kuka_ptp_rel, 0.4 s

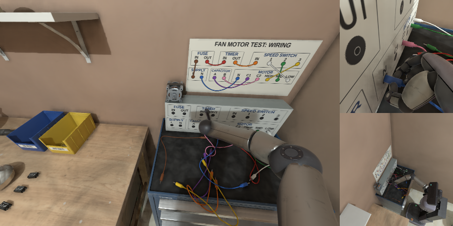R joints 101 27 56 73 57 74 -10, 674 -207 1003, 67 2 -74, -7 -99 -9, 1, tips 13 29 90, 16 49 92, 5 37 55, -8 35 49. Torso joints 843. Base. Head 6 38. Camera 137 6 1529, 78 8 -61, 10 -100 0

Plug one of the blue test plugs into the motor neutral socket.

PTP_REL {A1 3.19, A2 2.84, A3 0.05, A4 5.62, A5 0.62, A6 2.19, A7 0.39}
GRIP(10.3)
SET_thumb({thumb_x -1.0, thumb_y -8.8, thumb_z 3.2})
SET_index({index_x -1.4, index_y 9.6, index_z 2.7})
SET_middle({middle_x 0.0, middle_y -0.1, middle_z 4.5})
SET_ring({ring_x 0.1, ring_y -1.3, ring_z 6.4})
SET_base({forward 0.3, left 0.0, turn_left 0.03})
